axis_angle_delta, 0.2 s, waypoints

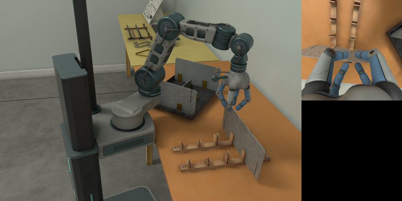R 433 -233 214, 0 0 -100, 80 60 0, 32, tips 0 -25 157, 26 0 157, 0 26 157, -26 0 157. Base. Camera -308 -1031 850, 36 78 -51, 91 -42 1

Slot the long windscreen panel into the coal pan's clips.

position: 1.8 -6.3 -1.6; rotation: 0.01 -0.03 -1.00 6.7; gripper: 3.3; thumb: 0.0 0.0 0.0; index: 0.0 0.0 0.0; middle: 0.0 0.1 0.0; ring: -0.1 0.0 0.0
base: 0.1 0.0 0.0
